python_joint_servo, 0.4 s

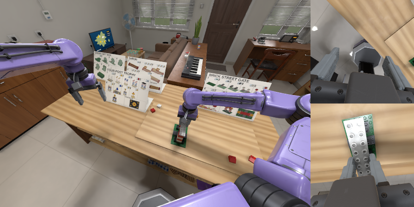R joints 132 63 42 120 -53 -87 105, 432 -276 152, 0 0 -100, -52 -85 0, 31. L joints 149 8 21 77 9 -90 45, 560 178 334, 0 0 -100, 0 -100 0, 94. Torso joints 712. Base. Camera 130 -20 671, 69 -18 -70, -25 -97 0
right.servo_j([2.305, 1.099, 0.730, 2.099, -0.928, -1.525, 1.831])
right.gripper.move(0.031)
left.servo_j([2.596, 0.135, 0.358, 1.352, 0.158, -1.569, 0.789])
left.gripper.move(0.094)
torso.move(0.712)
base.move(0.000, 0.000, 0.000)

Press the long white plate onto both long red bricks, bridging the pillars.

right.servo_j([2.302, 1.091, 0.732, 2.101, -0.936, -1.513, 1.838])
right.gripper.move(0.021)
